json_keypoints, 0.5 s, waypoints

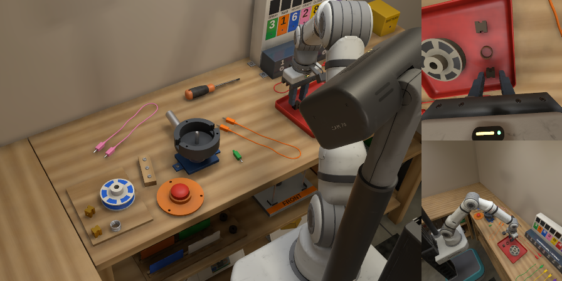R 533 -300 892, 0 0 -100, 0 100 0, 30. Base. Camera -334 593 1920, 59 -39 -71, -53 -84 2
{"arm": {"points": [533.1, -299.8, 1011.5, 533.3, -324.8, 891.5, 533.6, -274.9, 891.5]}, "base": [0.0, 0.0, 0.000]}

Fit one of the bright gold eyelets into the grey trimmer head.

{"arm": {"points": [521.9, -150.6, 1076.4, 525.3, -176.1, 956.6, 520.0, -126.5, 956.2]}, "base": [0.1, -0.1, 0.000]}
